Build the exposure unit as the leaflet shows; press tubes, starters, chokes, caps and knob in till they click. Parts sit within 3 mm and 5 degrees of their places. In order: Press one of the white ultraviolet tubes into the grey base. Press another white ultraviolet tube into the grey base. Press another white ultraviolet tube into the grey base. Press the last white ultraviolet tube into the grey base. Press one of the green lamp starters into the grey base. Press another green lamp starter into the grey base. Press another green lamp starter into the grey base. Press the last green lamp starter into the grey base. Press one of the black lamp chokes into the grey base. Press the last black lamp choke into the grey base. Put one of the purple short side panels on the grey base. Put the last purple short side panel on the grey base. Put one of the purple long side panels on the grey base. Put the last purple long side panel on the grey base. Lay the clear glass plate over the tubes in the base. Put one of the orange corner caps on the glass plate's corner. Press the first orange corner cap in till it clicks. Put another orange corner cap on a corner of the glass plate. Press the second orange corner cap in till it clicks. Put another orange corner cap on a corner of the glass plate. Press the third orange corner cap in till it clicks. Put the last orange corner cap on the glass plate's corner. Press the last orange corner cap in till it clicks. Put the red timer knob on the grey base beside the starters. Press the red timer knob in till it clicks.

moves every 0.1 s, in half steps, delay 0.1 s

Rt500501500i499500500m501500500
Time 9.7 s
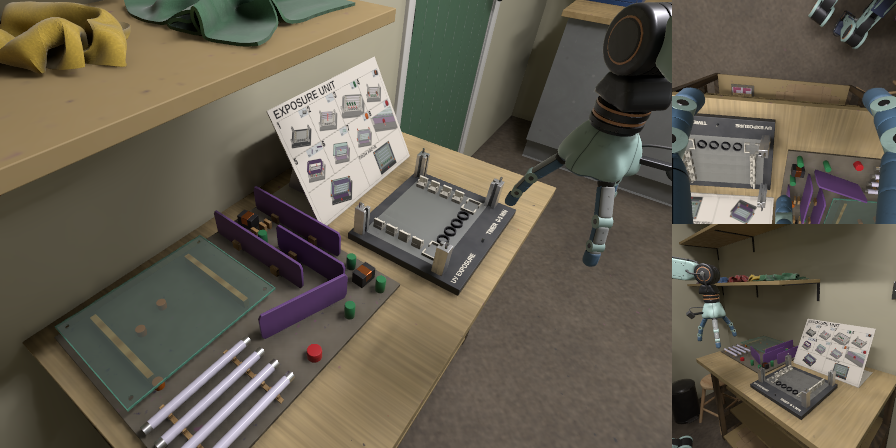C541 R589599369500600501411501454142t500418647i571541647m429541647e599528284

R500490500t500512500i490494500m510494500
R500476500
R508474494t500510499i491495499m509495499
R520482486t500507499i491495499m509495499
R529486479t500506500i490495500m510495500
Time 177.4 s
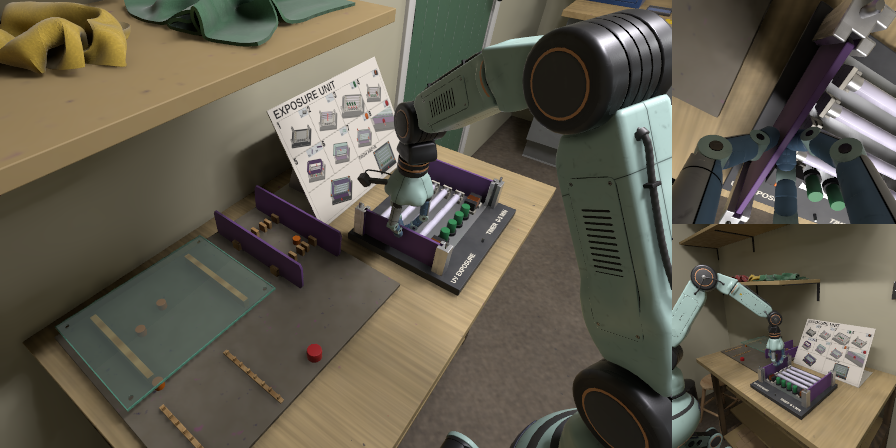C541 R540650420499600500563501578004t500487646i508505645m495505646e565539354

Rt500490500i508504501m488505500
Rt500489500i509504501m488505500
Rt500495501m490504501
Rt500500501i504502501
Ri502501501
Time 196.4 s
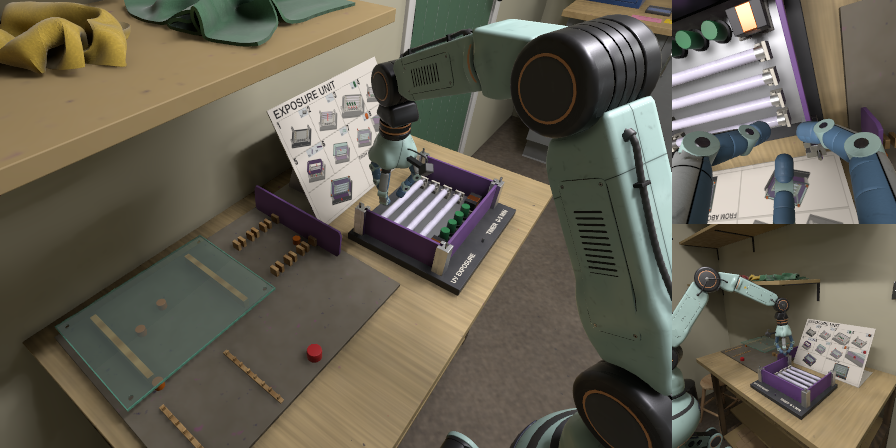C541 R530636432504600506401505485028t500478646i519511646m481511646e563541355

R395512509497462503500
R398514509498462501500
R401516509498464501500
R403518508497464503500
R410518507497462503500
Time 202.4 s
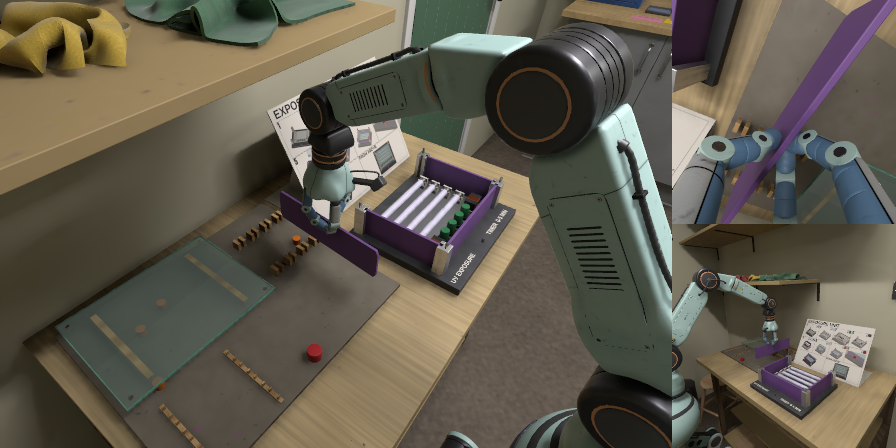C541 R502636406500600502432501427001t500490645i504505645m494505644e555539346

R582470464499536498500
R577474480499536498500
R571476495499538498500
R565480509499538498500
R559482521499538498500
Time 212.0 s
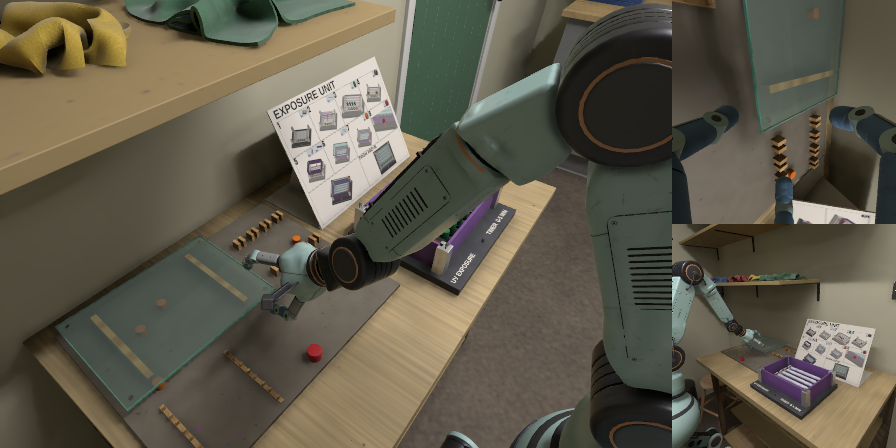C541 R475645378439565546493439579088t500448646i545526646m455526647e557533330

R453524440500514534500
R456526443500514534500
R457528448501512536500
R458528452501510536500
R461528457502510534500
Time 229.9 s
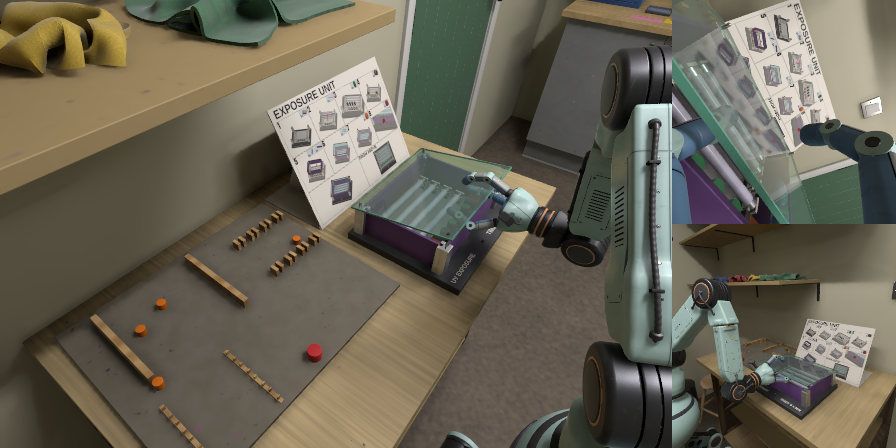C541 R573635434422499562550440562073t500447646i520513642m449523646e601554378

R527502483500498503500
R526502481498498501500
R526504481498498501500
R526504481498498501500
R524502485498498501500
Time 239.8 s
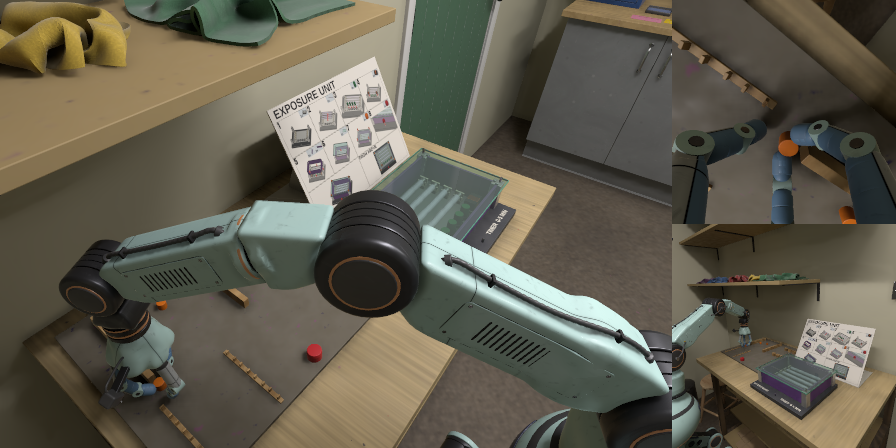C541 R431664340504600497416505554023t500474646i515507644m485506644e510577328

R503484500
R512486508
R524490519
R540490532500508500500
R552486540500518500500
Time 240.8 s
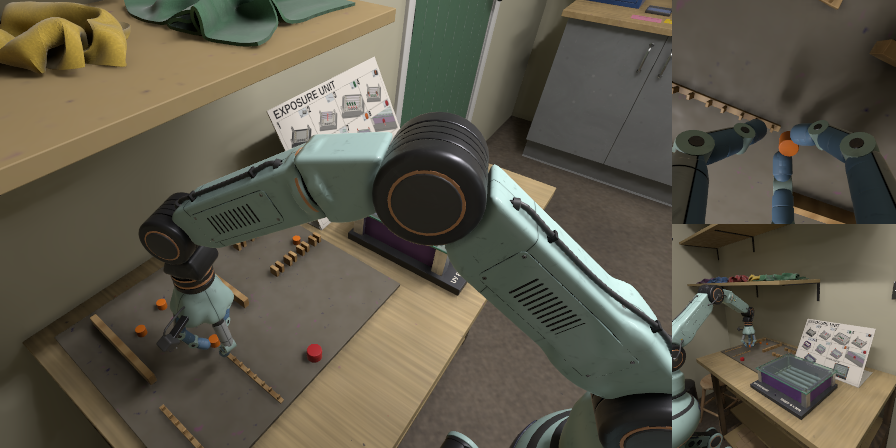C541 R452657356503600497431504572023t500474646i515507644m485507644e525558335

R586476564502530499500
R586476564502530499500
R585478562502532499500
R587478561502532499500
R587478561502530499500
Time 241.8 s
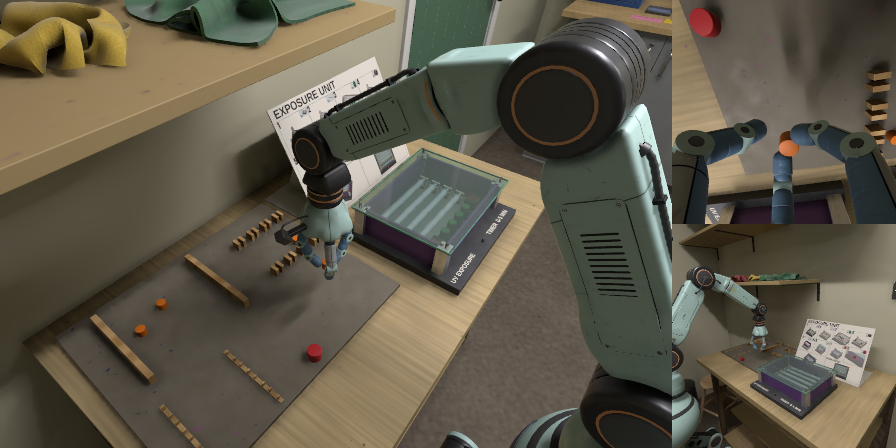C541 R500645390502600498483503598023t500474646i515507644m485507644e554538342

R588482562502530499500
R589482561502530496500
R589484561500530497500
R588486559502528499500
R588486559502528499500
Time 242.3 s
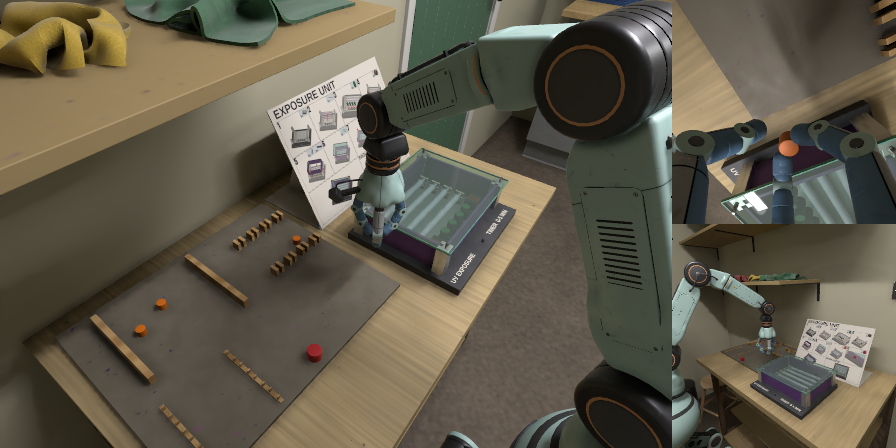C541 R526640408501600497514502599023t500474646i515507644m485507644e563535344

R589486561502530499500
R589488561502530499500
R589492561502528499500
R589494561502528499500
R589494561502528499500
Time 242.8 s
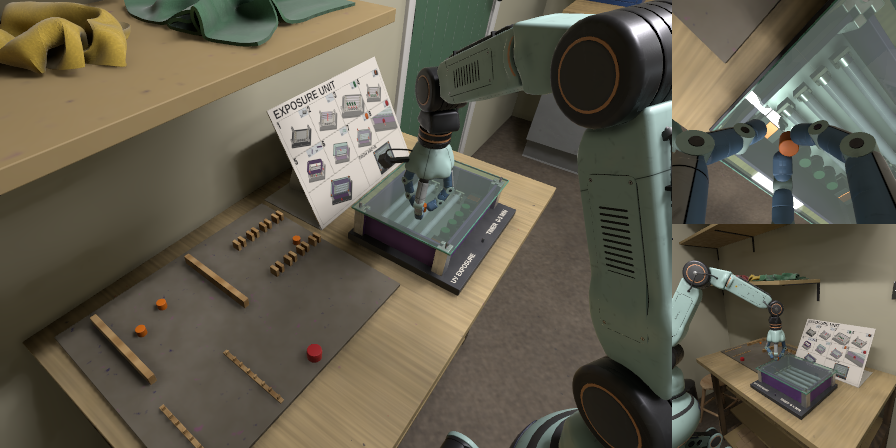C541 R551637424501600498540502591023t500474646i515507644m485507644e570536350

R591496562502528499500
R589498561500528497500
R591500562500528497500
R591502562502528499500
R589504561502526499500
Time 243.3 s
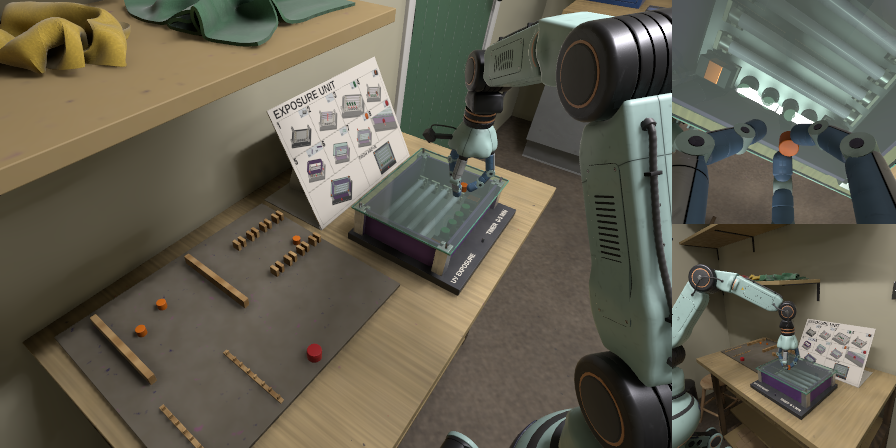C541 R576636441501600498563501577023t500474646i515507644m485507644e577540361

R585506559502524499500
R580508556502522499500
R570510546502516499500
R557510541502508499500
R540508529
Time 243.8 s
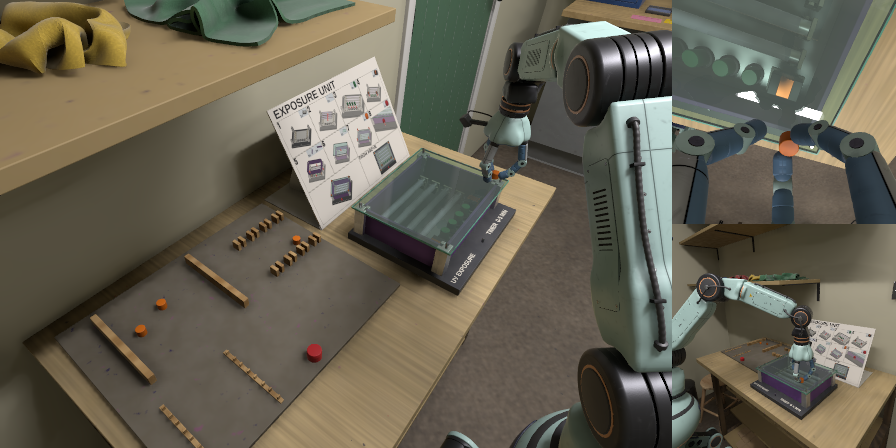C541 R597637456500600498577501564023t500474646i515507644m485507644e586549374

R527508520502502499500
R513504510
hold
hold
hold
R500502500501500504500
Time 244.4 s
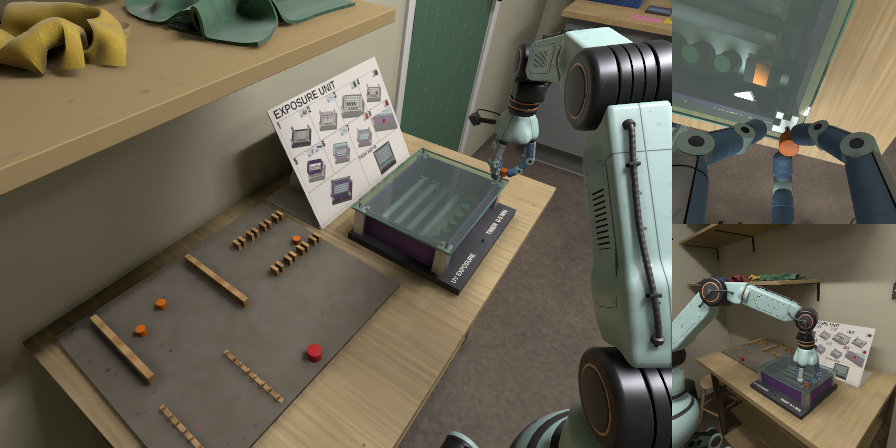C541 R602639460501600499578500563023t500474646i515507644m485507644e589553378

R502504499501500507500
R502504499499500506500
R499506498
R500508500
R500508500
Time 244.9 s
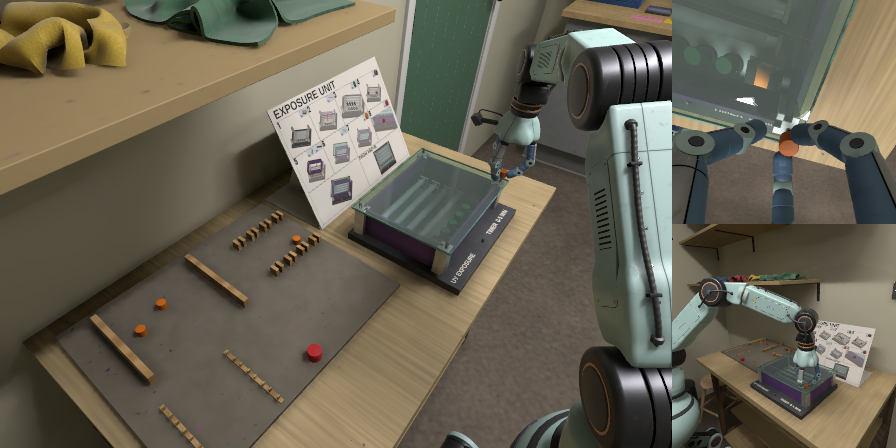C541 R602639459497600499578503563023t500474646i515507644m485507644e590553378

R500508500
hold
R500502500
hold
hold
R500504500i497499499m503500499
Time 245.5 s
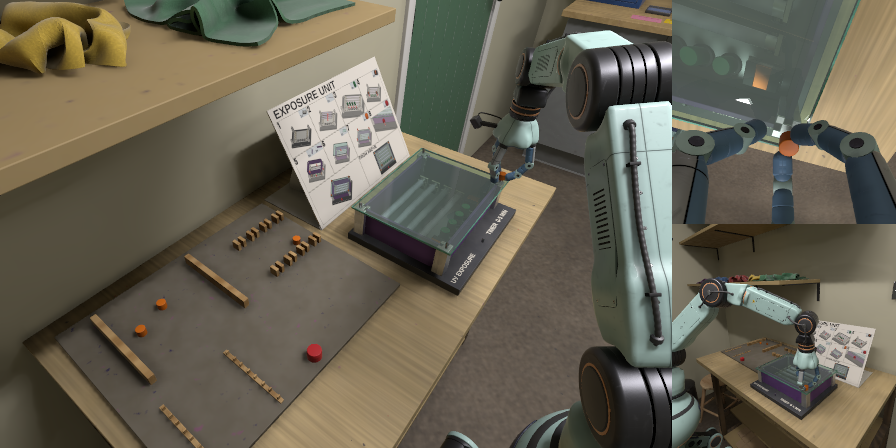C541 R602641459497600499578503563023t500474646i515507644m485507644e590554379

R500506500i499500500m501500500
Rt500498500i502501500m498501500
R500498500i503502500m497502500
R500492500t500499500i502502500
R503486500502500499500i502502500m498502500
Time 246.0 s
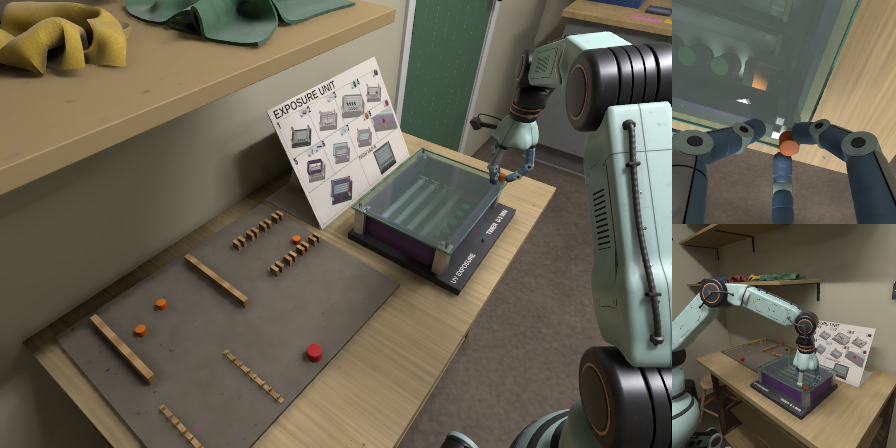C541 R602642459497600499578503563027t500472646i517507645m484508644e590554379

R504484502503500497500i505504501m496503501
R503486503503500497500i505504501m495504502
R500492503503500497500i504504501m495504502
R501496502i503503501
hold
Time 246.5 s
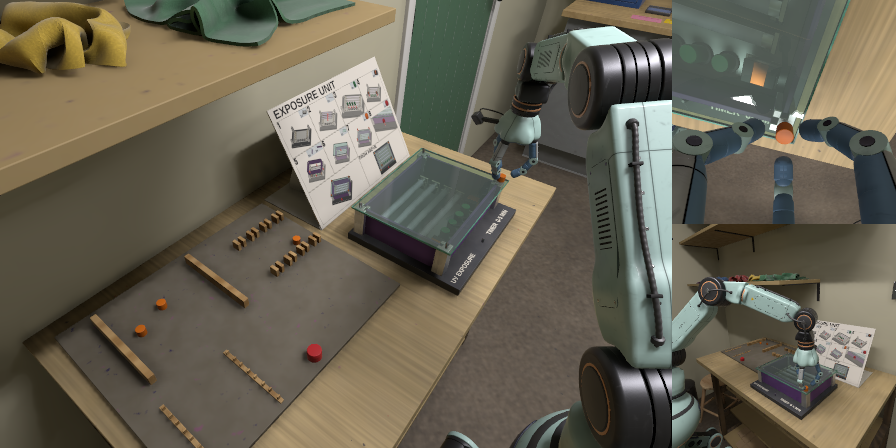C541 R603638460499600501578500563036t500472646i522512645m478512646e590552378

hold
hold
Rt500505500i497498500m503498500
hold
Rt500505500i496498500m503498500
Rt500505500i496498500m503498500
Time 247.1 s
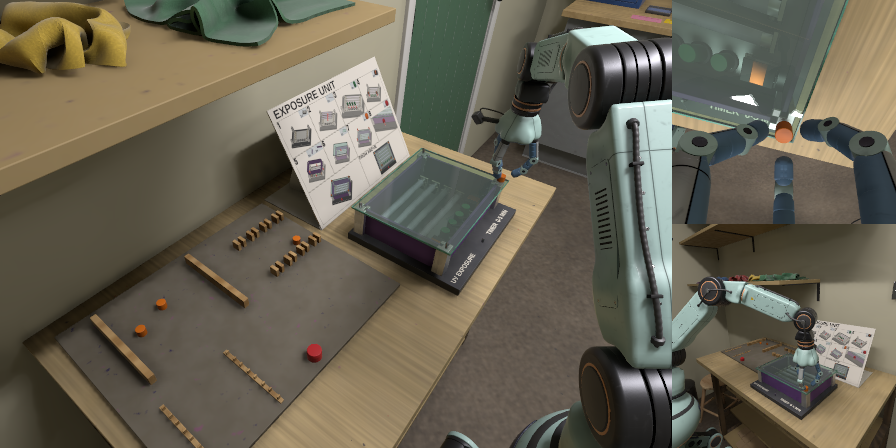C541 R603638460499600501578500563032t500477646i521512646m479512646e590552377

Rt500505500m503498500
Rt500505500i496498500m504498500
Rt500505500i496498500
Rt500505500m504498500
Rt500505500i496498500m504498500
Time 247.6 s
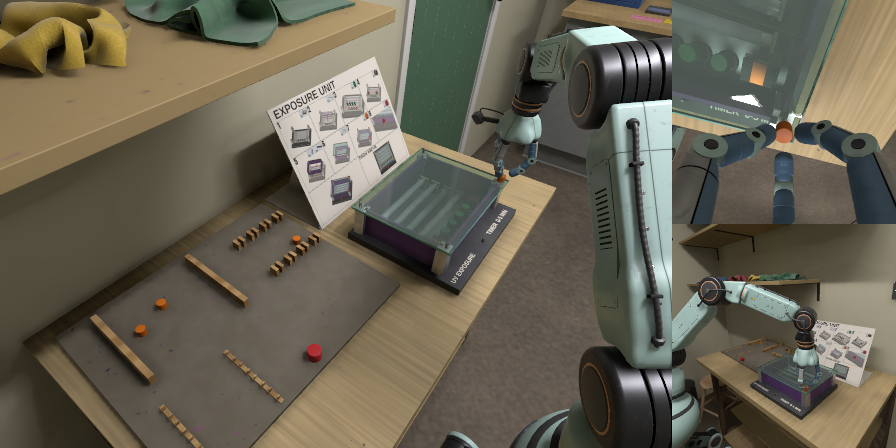C541 R603638460499600501578500563021t500483646i517510646m483510646e590552377

Rt500505500i496498500
Rt500505500i496498500m504498500
Rt500505500i496498500m504498500
Rt500505500i496498500m504498500
Rt500505500i496498500m504498500
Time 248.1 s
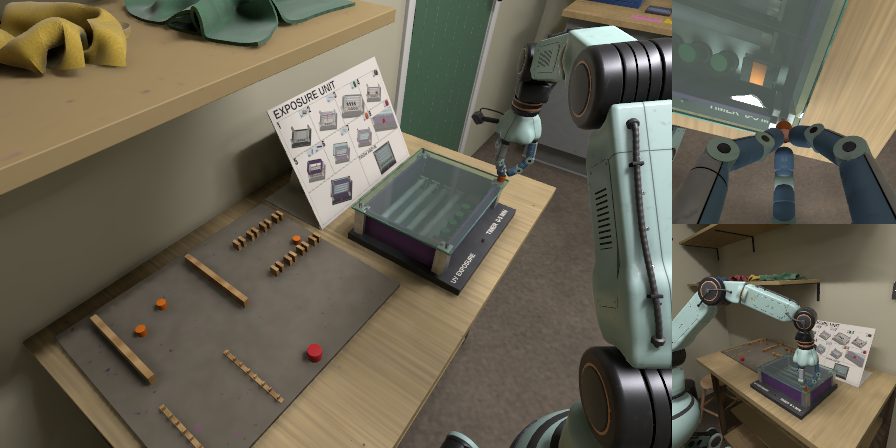C541 R603638460499600501578500563007t500492647i511507646m489507646e590552377

Ri496497500m504498500
Ri496497500m504497500
Ri495497500m504497500
Ri497498499
Rt500505497i494496496m506497496
Ri494496496m506496496
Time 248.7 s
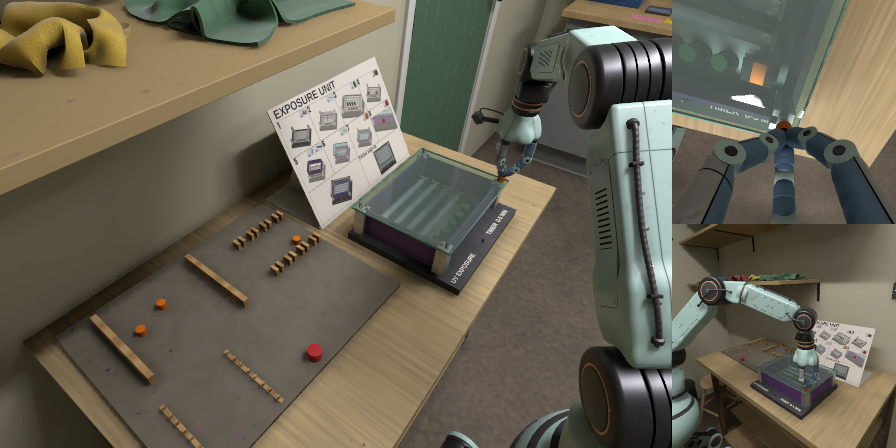C541 R603638460499600501578500563000t500494647i507504647m493504647e590552377

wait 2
Rm505497497
R500498500t500505498
hold
Ri495497497
hold
R500502500t500504497
hold
R501502502i495497497
R501506502t500504498
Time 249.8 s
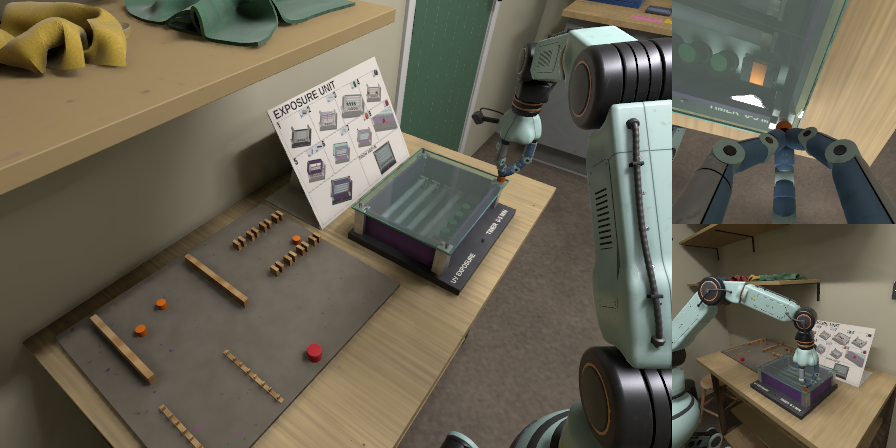C541 R603638460499600501578500563000t500494647i507505647m493505647e590552377

R500510500m504498497
R499514498
R500520500t500508496i491495495m509495495
R500526500t500512494i486491491m514492491
R500532500
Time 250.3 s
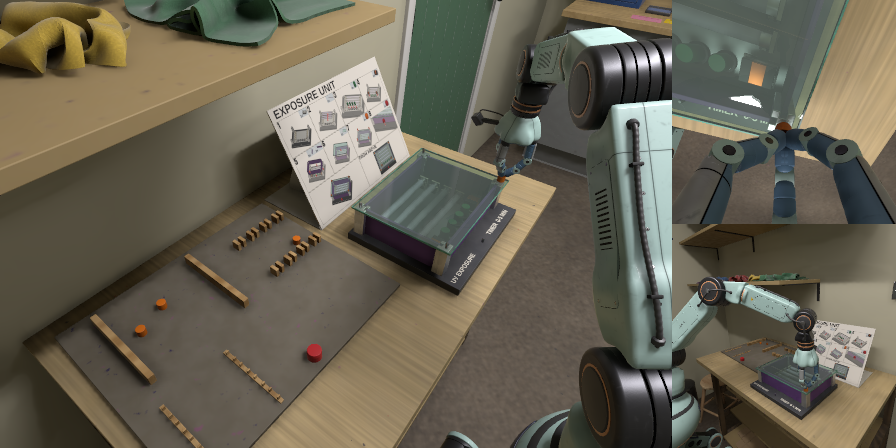C541 R603639460499600502578499563000t500495646i507505646m493505646e590552378

R500534500m514491492
Ri486490492
hold
hold
R500516500t500508496i489492493m511492493
R500498500t500497499i500498497m500499497
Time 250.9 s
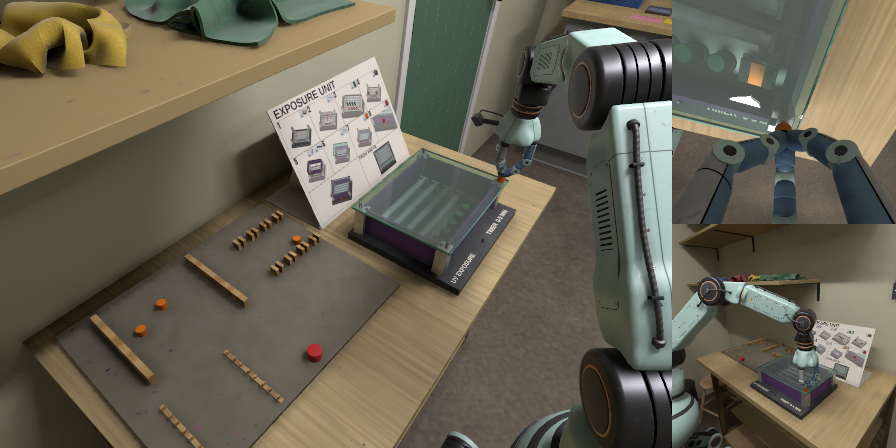C541 R603639460499600502578499563000t500496646i506505646m494505646e590553378

R495488497t500483500i512505500m488506500
R485482494498500501500t500480501i516508501m484508501
R467484486498502501500t500484501
R451492481498502504500
R434496474498502504500
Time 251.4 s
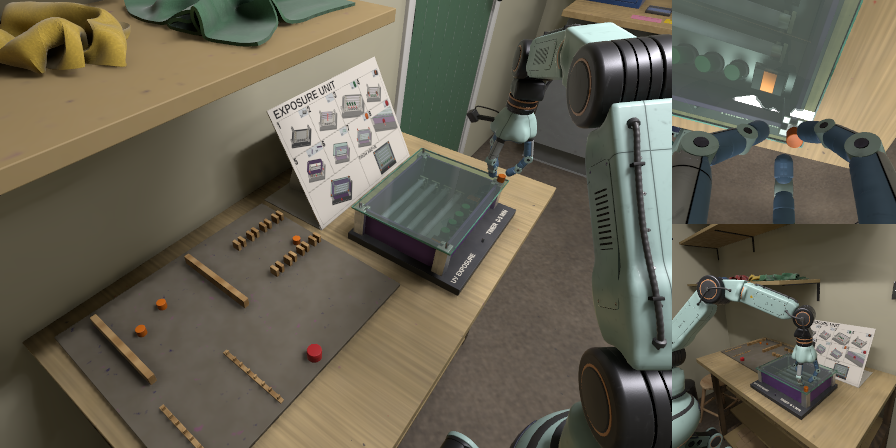C541 R598636458498600500578501562032t500475647i520512647m479512647e588551376

R421496467498504504500m499501500
R410496463497504505500
R403496461
R402498460497502505500
R402498460497504505500
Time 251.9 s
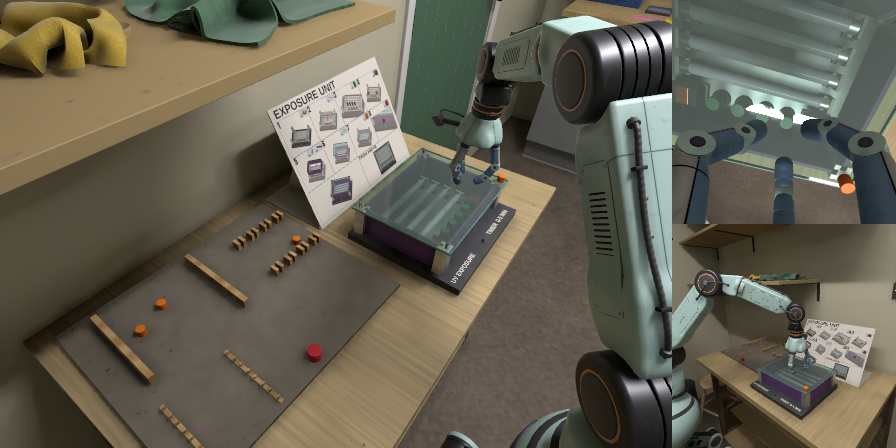C541 R575636449495600499580505560036t500474647i522513647m477513647e580545369

R401500462497504505500
R400500461497504505500
R400502461497504505500
R401502462497502505500
R400504461497502505500
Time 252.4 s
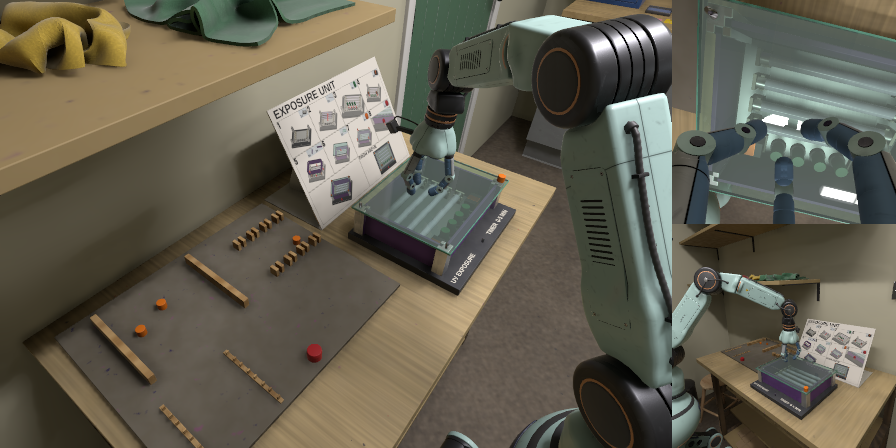C541 R547636438490599496581510557036t500474647i522513647m477513647e571542362

R403504461497504505500
R403506461497504505500
R403506464497502505500
R401508462497502505500
R403510461497504505500
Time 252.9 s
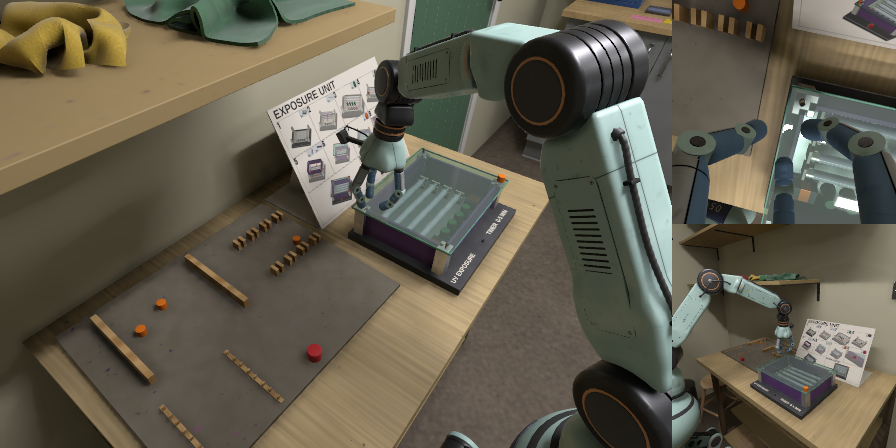C541 R520637427486599494582515555036t500474647i522513647m477513647e563543358

R402510460497504505500
R402512460497502505500
R404512460498502504500
R403514458498504504500
R403514458497504505500
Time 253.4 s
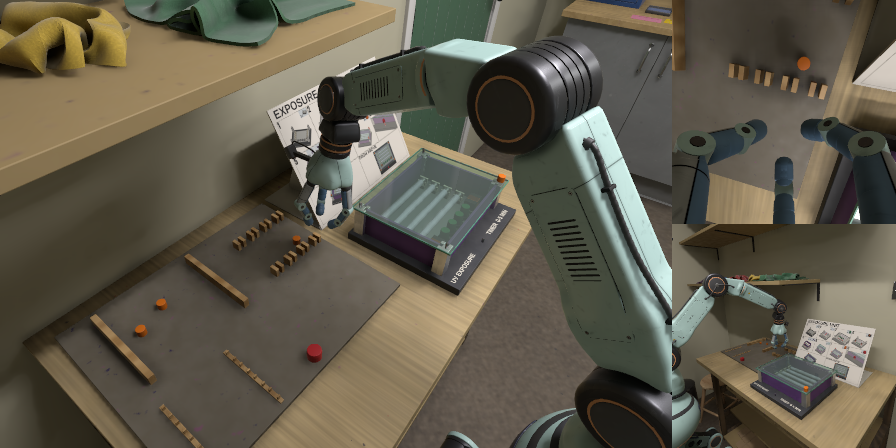C541 R493640416483598492583519552036t500474647i522513647m477513647e553547357

R403516458497502505500
R403516458497502505500
R403516458497502505500
R405516457498504504500
R406518456498504504500
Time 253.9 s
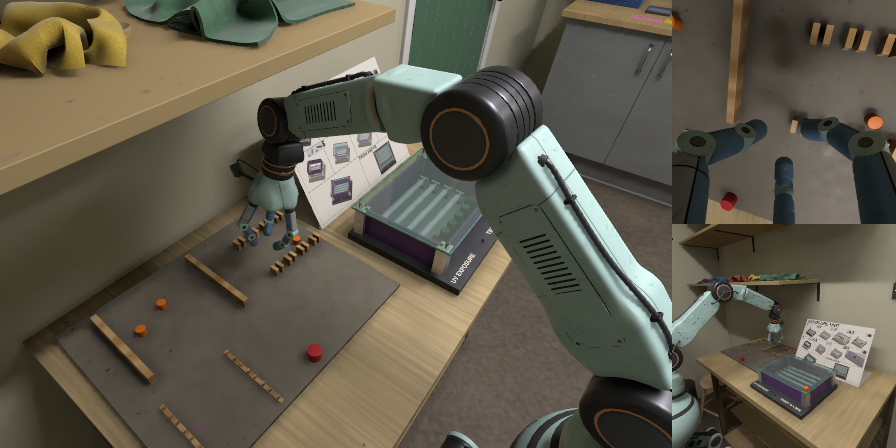C541 R467644405479597490584524549036t500474647i522513647m477513647e541555356

R405518457498502504500
R405518457497502505500
R406520456
R406520456499502506500
R409520456499504506500
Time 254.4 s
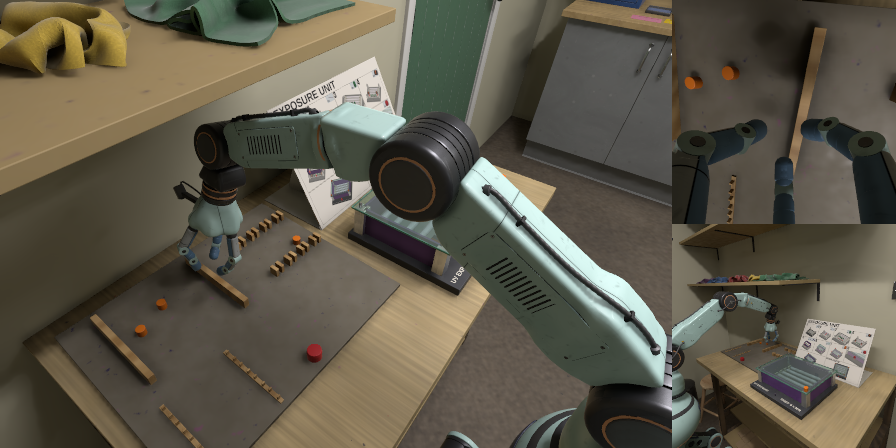C541 R441649393476596488584527547036t500474647i522513647m477513647e527568354

R414518459498504504500
R427516465498502504500
R439514470498502504500
R454512476
R466510484
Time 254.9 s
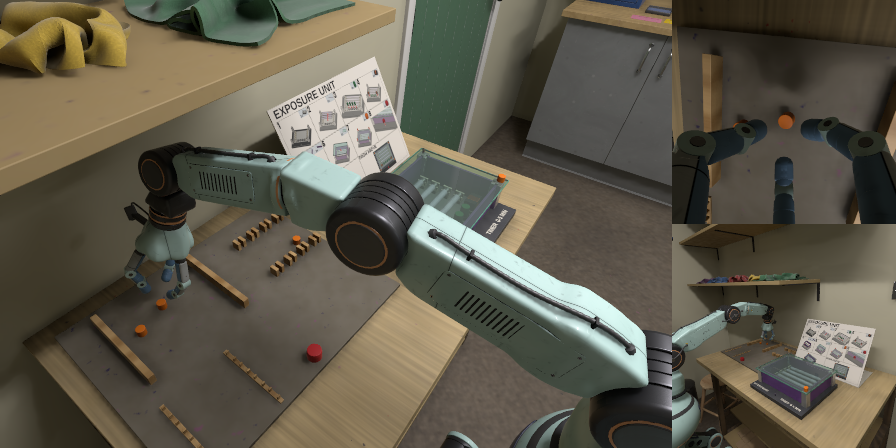C541 R421653384473595487585530544036t500474647i522513647m477513647e515587351

R482506491
R496502498498500501500
hold
hold
R498512501
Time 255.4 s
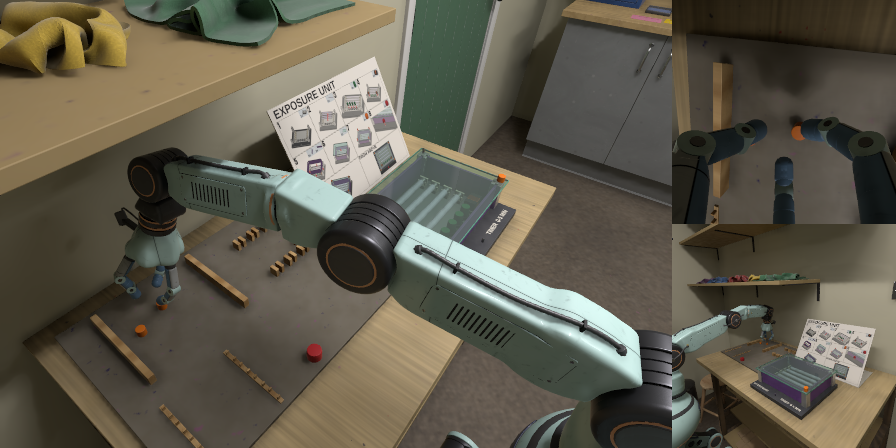C541 R417655382472595487584531544036t500474647i522513647m477513647e512595351

R498524501498500501500
R500532503
R501532502
R500528500
R500518500
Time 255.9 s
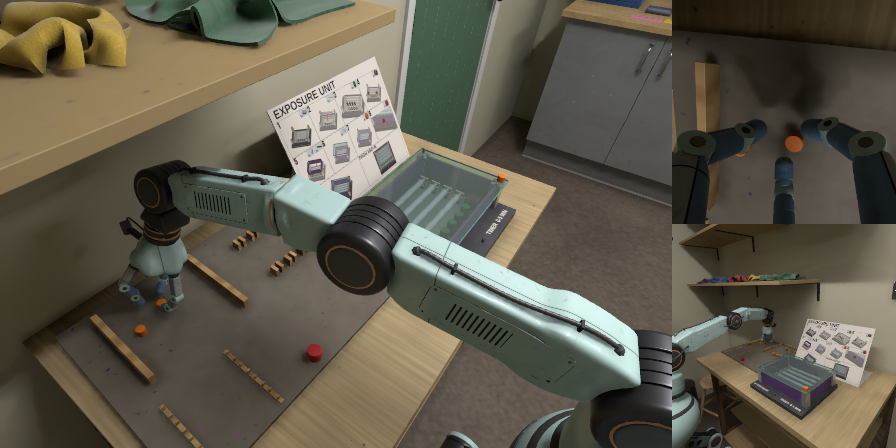C541 R417661382472595486584532544036t500474647i522513647m477513647e512596351

R500510500
hold
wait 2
Ri497498501m503498501
Ri493496497m507496497
Ri493496497m507496497
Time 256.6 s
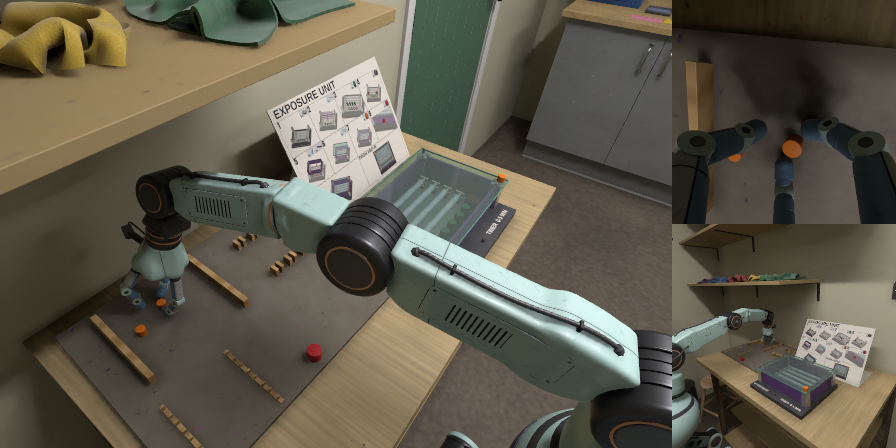C541 R417663382472595486584532544035t500474647i522513647m478513647e511597351

Ri493496497m507496497
Ri493496497m507496497
Ri493496497m507496497
Ri493498497
Rm506499497
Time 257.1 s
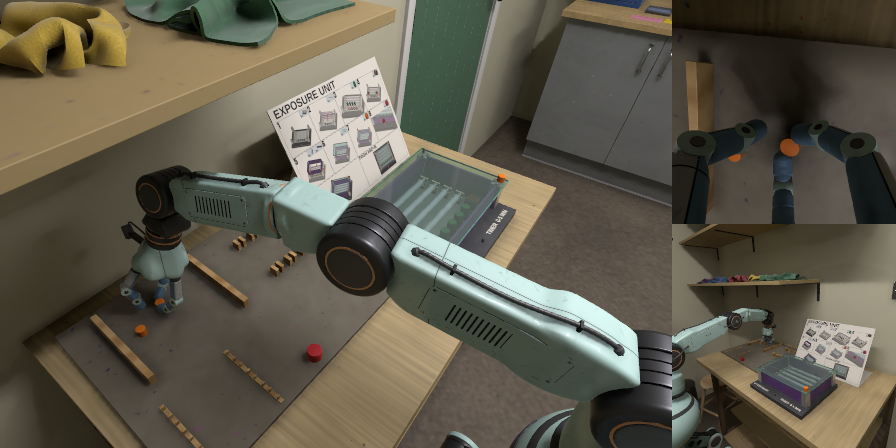C541 R417663382472595486584532544023t500474647i515507644m485507644e511597351

hold
hold
R500492500m506500498
R503486500
R513484510500502500500
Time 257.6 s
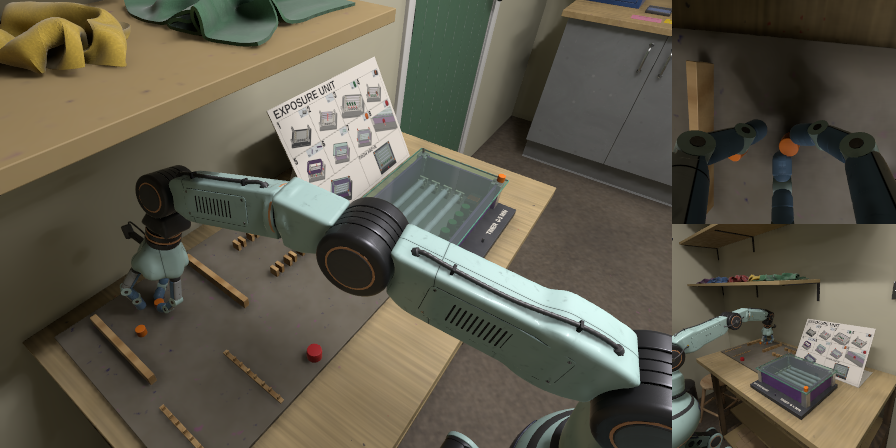C541 R417663382472595486584532544023t500474647i515506644m485507643e512597351

R528486521500508497500
R542484532499514496500
R552482540501520494500
R565476550501526494500
R574474555499530493500
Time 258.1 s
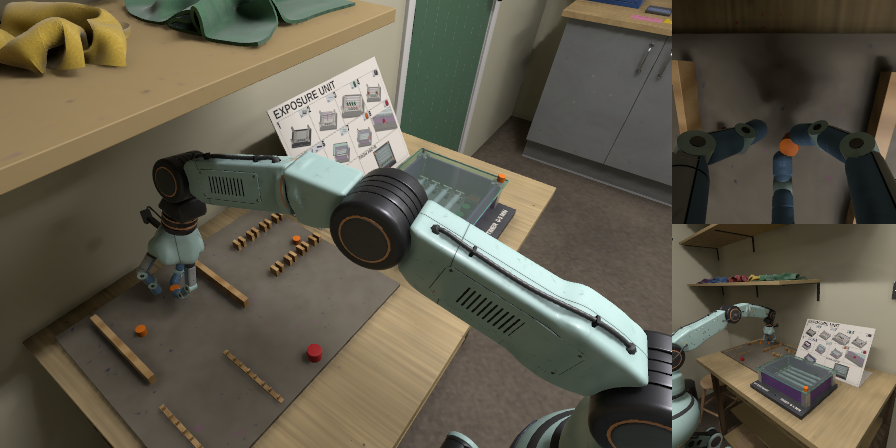C541 R425658389473596489589530535023t500474647i515506644m485507644e517584353

R581474560499530493500
R581476563501530494500
R582476565502530493500
R582476562502530493500
R582476562501530494500
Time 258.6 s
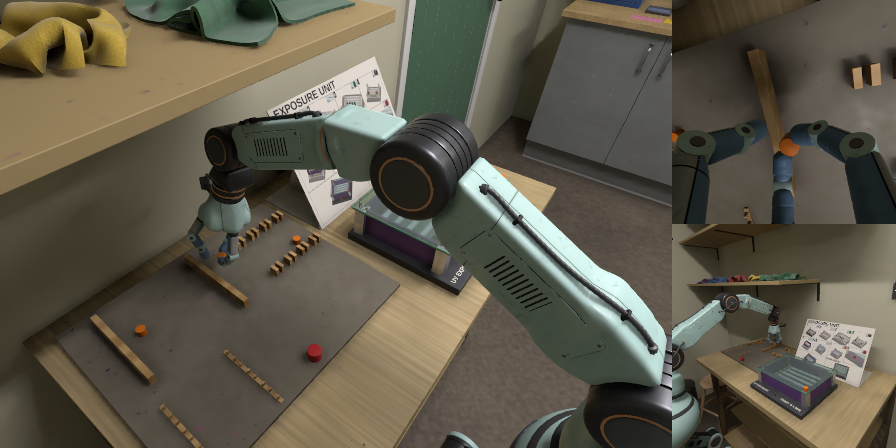C541 R445652403475597495596526511023t500474647i515506644m485507644e529568357

R582478565501530494500
R582480565501530494500
R581480563502530496500
R581482563502532496500
R584482563502532496500
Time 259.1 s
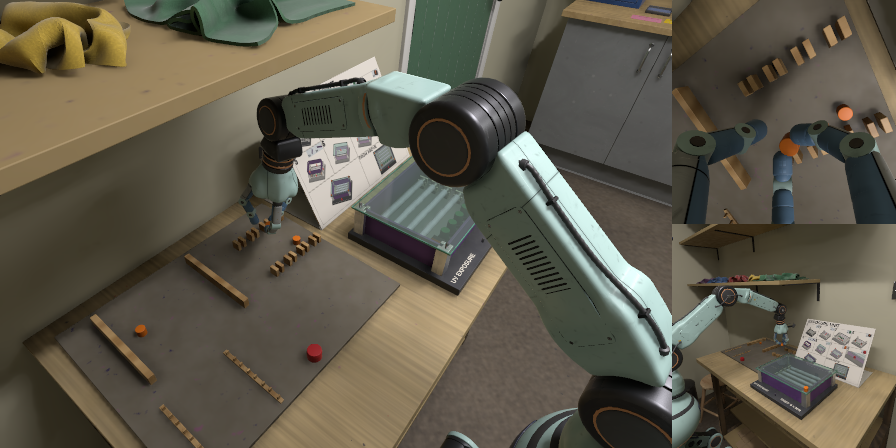C541 R470646422479598504596521481023t500474647i515506644m485507644e540559361

R584484563503532497500
R582484565503532497500
R582486565503532497500
R583488566504532499500
R583490566504532499500
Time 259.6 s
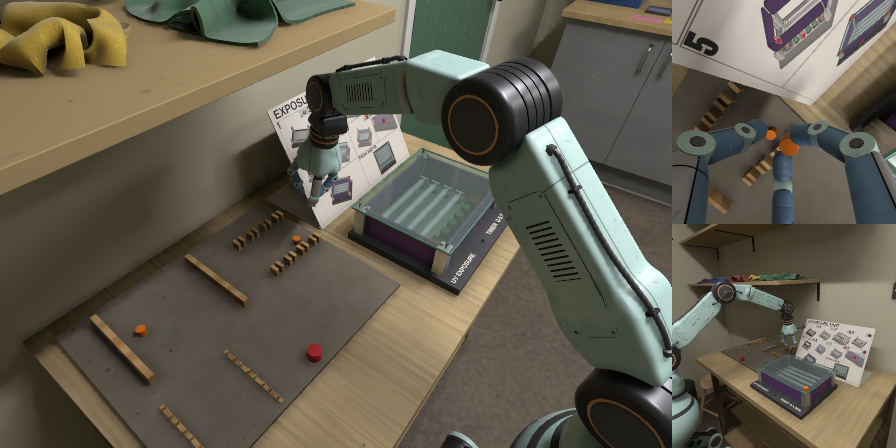C541 R493641440483598511586520453023t500474647i515506644m485507644e549555364

R582490565503532500500
R582492565504532502500
R585492565506530501500
R585492565506528501500
R583494566504528502500
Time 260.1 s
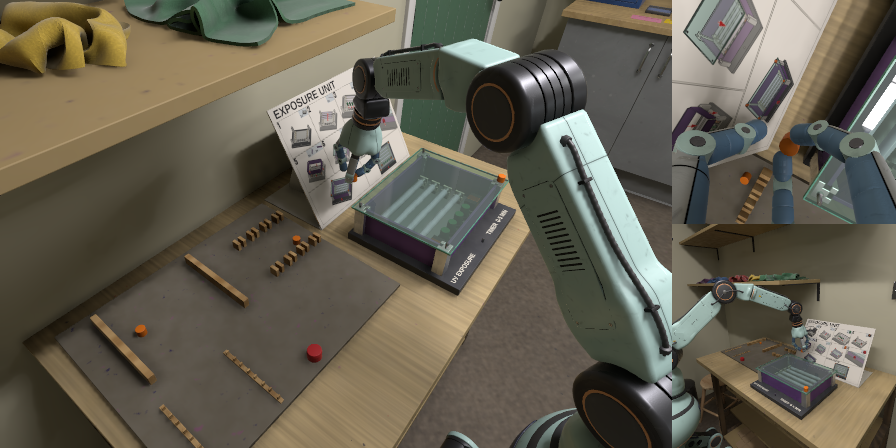C541 R516639458487597519568523430023t500474647i515506644m485507644e558554370

R583496566504528502500
R583498566504528502500
R583498566505528503500
R584500563505526503500
R579500561505524503500
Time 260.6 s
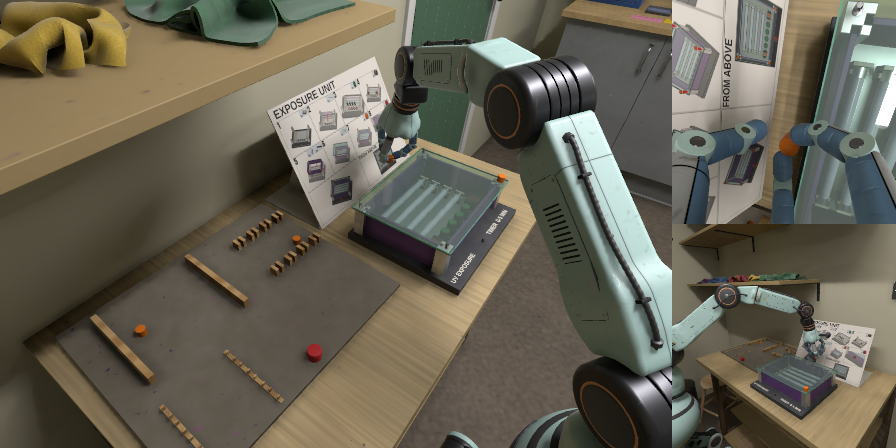C541 R537637474490596525549527417023t500474647i515506644m485507644e566559378

R574500558505522503500
R564502549504514502500
R553502539
R538502531500502500500
R525502521
